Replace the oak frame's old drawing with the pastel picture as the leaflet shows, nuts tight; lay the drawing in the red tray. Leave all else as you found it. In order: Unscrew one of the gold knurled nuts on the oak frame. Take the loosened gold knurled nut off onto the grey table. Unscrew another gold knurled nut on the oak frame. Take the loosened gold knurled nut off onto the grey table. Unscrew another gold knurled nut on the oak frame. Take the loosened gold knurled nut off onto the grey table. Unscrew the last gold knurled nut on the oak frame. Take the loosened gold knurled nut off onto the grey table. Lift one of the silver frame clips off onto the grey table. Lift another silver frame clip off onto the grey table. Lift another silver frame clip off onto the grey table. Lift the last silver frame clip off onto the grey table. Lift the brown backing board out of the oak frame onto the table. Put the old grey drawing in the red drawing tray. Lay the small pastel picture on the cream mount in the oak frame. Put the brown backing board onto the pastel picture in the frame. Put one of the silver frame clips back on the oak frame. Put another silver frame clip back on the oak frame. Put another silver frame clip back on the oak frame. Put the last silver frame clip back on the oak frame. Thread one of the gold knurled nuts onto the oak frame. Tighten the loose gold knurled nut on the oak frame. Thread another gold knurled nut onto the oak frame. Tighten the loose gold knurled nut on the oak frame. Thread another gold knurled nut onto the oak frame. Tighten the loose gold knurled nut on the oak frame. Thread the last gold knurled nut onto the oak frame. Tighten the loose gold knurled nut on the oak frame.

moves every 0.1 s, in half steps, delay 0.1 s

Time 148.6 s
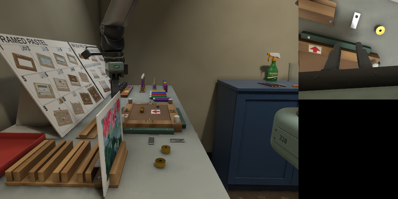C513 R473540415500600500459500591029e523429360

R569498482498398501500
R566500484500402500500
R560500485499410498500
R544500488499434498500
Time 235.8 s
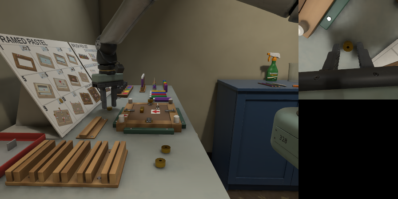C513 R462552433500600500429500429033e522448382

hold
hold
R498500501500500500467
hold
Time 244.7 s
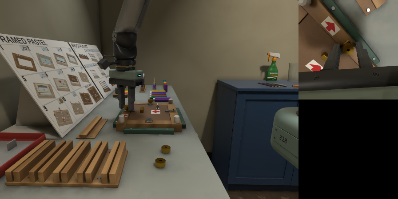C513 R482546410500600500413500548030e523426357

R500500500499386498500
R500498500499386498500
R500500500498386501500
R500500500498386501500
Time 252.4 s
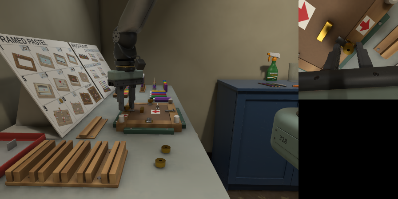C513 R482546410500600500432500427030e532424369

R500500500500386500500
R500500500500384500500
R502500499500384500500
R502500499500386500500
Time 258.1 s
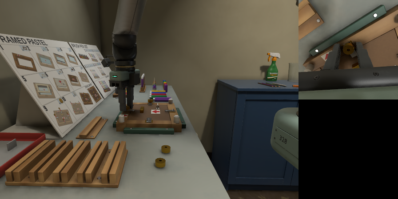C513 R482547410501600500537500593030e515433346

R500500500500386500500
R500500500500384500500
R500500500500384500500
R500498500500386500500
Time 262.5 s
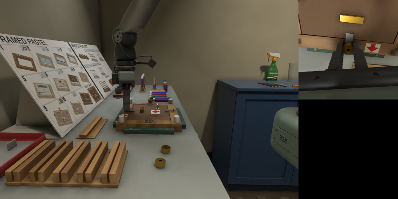C513 R482547410500600500507500400018e537424377

R502500499499610498500
R502500499499608498500
R502500499499608498500
R500500500500608500500
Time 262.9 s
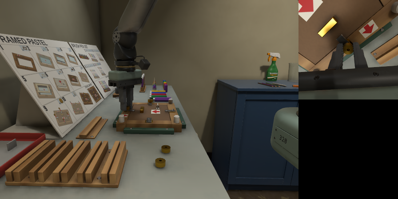C513 R482547410500600500430500428018e532424370

R500500500500608500500
R500500500499608498500
R500500500499610498500
R500500500502608499500
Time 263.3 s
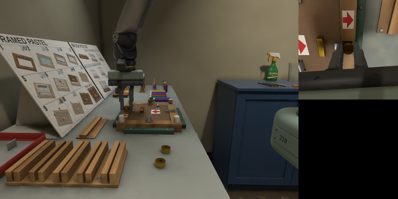C513 R482547410500600499400500504018e527425362

R500500500502608499500
R500500500502608499500
R500500500500608500500e479512473
R500500500500608500500
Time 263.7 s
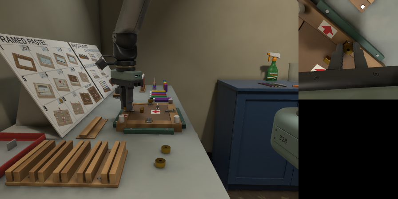C513 R482547410500600500436500577018e522428355

R500500500500608500500
R500500500499606498500
R500500500499600498500
R500500500502594499500
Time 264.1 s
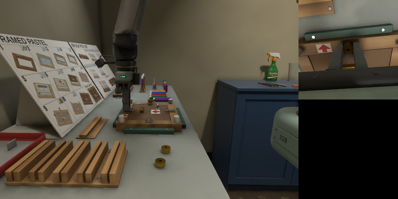C513 R482547410500600500514500599018e517431348

R500500500502592499500
R500500500500588500500
R500500500500574500500
R500500500500558500500
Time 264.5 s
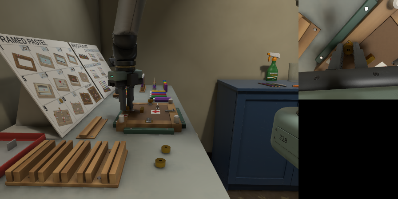C513 R482547410500600500575500566018e513436343

R500500500500534500500
hold
R500500500500504500500
hold
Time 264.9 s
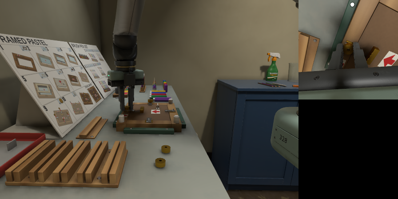C513 R482547410500600500589500545019e511437341

R500500500500504500514
hold
hold
hold
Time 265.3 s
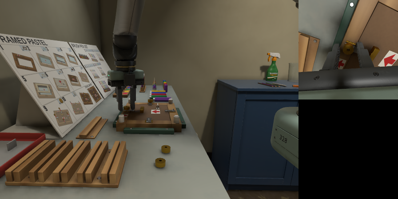C513 R482547410500600500590500543033e511438341

R502498499500496500500
R501488497500484500500
R502478495500466500500
R509470477500438500500
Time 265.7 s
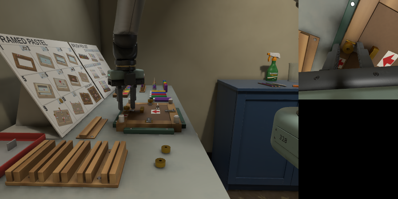C513 R482546410500600500588500548033e512436340

R516468458500412500500
R522478434500396500500
R529494417500390500500
R531500409500388500500
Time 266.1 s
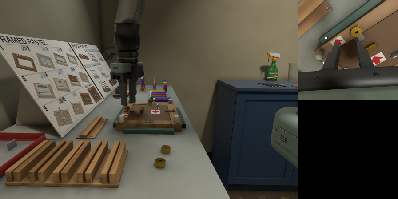C513 R485540400500600500543500590033e520425338

R531500409499388498500
R532500411499390498500
R531500409500390500500
R531498409500388500500
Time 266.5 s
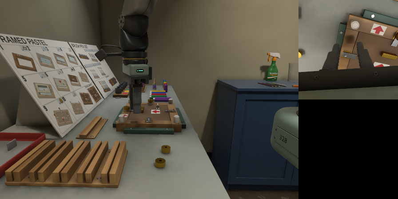C513 R492540380500600500459500591033e532414335

R531500409499388498500
R531500409499388498500
R531500409500388500500
R532500411498388501500
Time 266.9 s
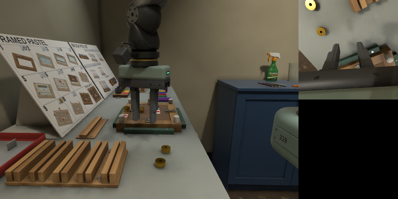C513 R499540360500600500404500528033e543406332

R531502414499390498500
R526514428499396498500
R519528445499404498500
R510532472499428498500
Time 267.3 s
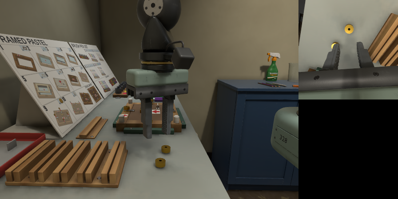C513 R506541341500600500416500446033e549403331

R503526489498456501500
R501516497498478501500
hold
hold
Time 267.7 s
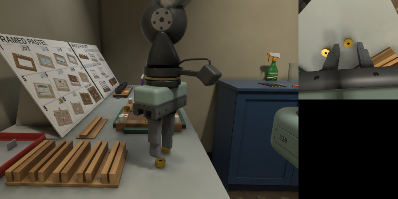C513 R507547337500600500443500418033e544405333

hold
R498510501
R498520501
R499528503
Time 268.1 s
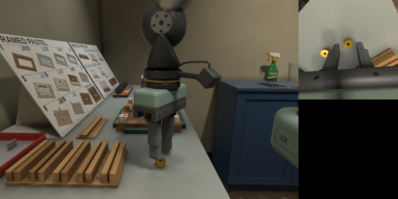C513 R507548337500600500443500418033e543406333

R498530501
R500524500
R500512500
R500504500
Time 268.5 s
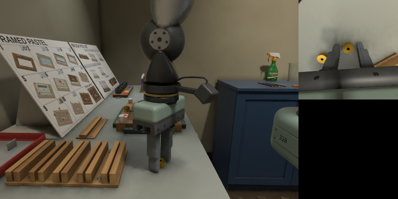C513 R507554338500600500443500418033e538410334

hold
hold
R500500500500502500467
hold
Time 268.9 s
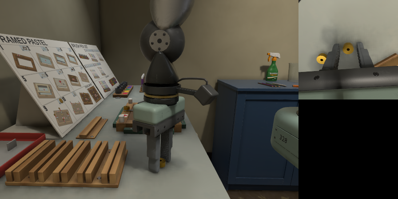C513 R507554338500600500443500418033e537410334

hold
hold
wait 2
R500490500500484500500
R500478500500464500500
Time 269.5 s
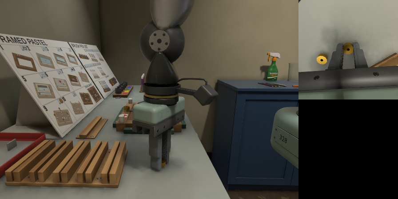C513 R507554338500600500442500418018e537410334

R501460502500436500500
R499448503500410500500
R500448513500398500500
R497460524500394500500
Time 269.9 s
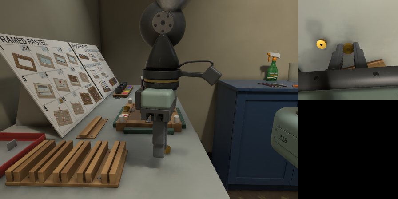C513 R507546338500600500486500401018e545405337

R495476541500390500500
R492488554500390500500
R492496563500390500500
R491500565500390500500
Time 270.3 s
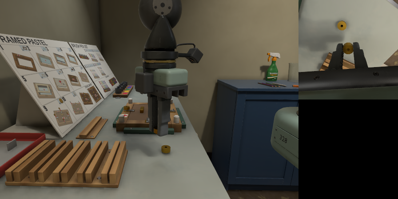C513 R506540346500600500565500424018e552403347

R491500565500392500500
R492500567500392500500
R492500567501390502500
R491500565501390502500e523522574
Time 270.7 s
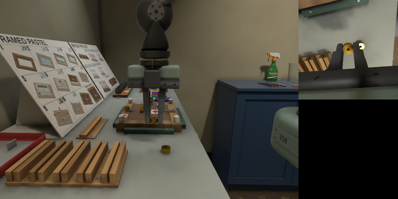C513 R504539361501600500600499497018e554406361

R491500565500390500500e526526575
R491502565500392500500
R492506558500394500500
R495510550500402500500
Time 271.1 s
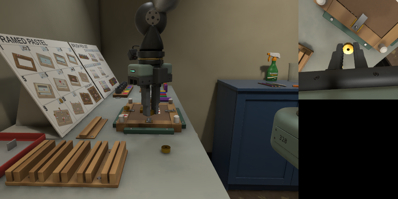C513 R502540376500600500568500573018e560411377

R496514531500426500500
R499516512501452502500
R499510503501476502500
hold
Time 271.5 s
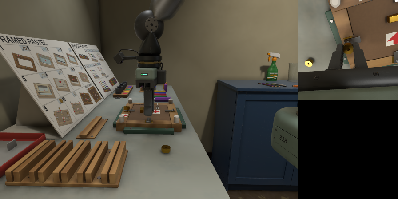C513 R501542383500600500516500599018e562417387

hold
hold
R499506498
R499510498
R497512499
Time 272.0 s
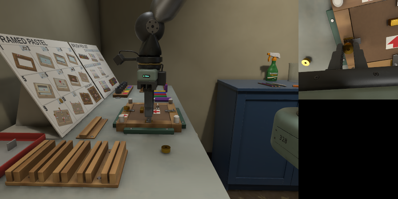C513 R501543383500600500514500599018e562417388

R500512500
R500510500
R500506500500508500500
R497502499500548500500
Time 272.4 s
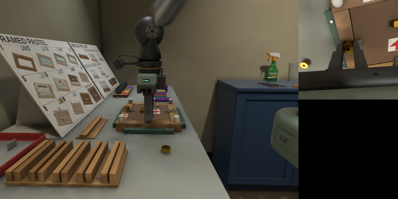C513 R501546383500600500514500599018e560419389

R499502498500592500500
R497502499500612500500
R497502499500616500500
R497502499500614500500
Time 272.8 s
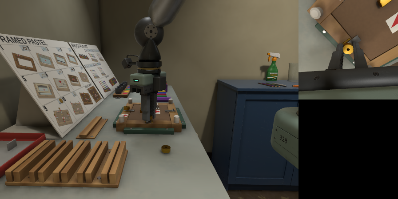C513 R501546383500600500566500575018e557416383

R497502499500614500500
R497502499500616500500
R497502499500616500500
R497502499500614500500
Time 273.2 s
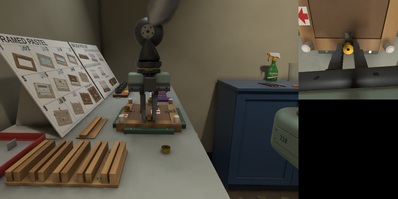C513 R501546383500600500600500496018e552413375

R497502499500614500500
R497502499500614500500
R500502500500616500500
R500502500500616500500
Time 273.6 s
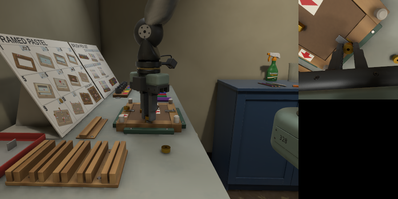C513 R501546383500600500561500421018e548412367

R500502500500614500500
R500502500500614500500
R499502498500616500500
R499502498500616500500
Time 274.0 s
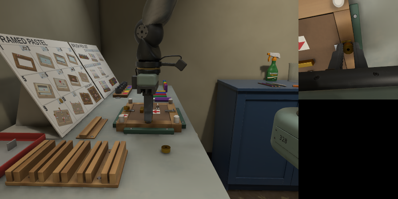C513 R501546383500600500478500402018e543411359

R500502500500614500500
R500502500500614500500
R499502498500614500500
R499502498500614500500
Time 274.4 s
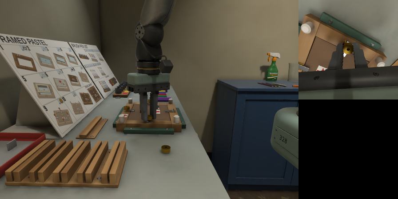C513 R501546383500600500410500456018e539411352

R499502498500614500500
R499502498500614500500
R499502498500614500500
R499502498500614500500
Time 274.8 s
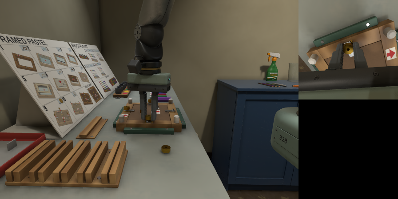C513 R501546383500600500409500541018e534413344

R499502498500614500500
R499502498500614500500
R499502498500614500500
R499502498500614500500
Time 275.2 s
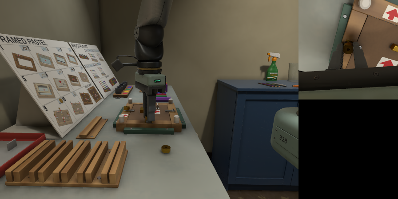C513 R501546383500600500474500596018e529416335

R499502498500610500500
R499502498500586500500
R497502499500558500500
R497502499500530500500
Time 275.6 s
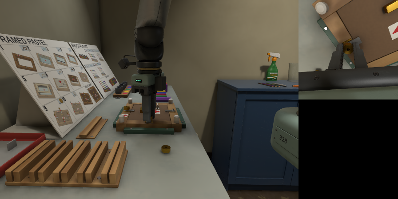C513 R501546383500600500550500587018e525420327

R497502499500510500500
hold
hold
R500500500500500500500
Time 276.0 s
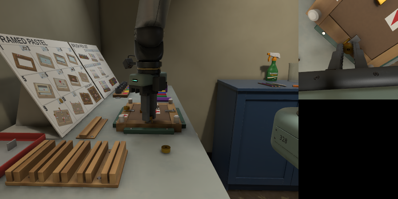C513 R501546383500600500562500578018e524422325

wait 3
R500500500500498500512
hold
R500500500500500500500
hold
